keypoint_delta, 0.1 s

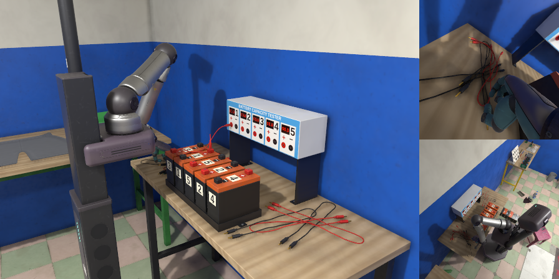R -243 637 1567, -3 100 6, 92 0 39, 8, tips 18 30 106, 18 63 108, 7 44 74, -10 41 66, -21 39 59. Base. Camera 1502, -1 32 95, 100 2 0

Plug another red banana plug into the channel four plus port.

R518493514499500500509499499t500498500i500503500m500500500r500500500l500500500 B500500500
